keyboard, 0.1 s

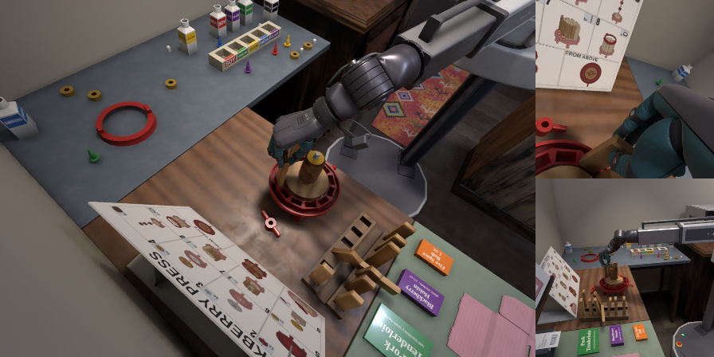R 90 478 347, -2 100 0, -99 -2 -13, 8, tips 15 34 122, 23 58 122, 6 57 123, -8 29 72, -17 29 63. Base. Camera 641, 9 85 53, 99 -10 0

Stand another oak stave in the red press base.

> z2
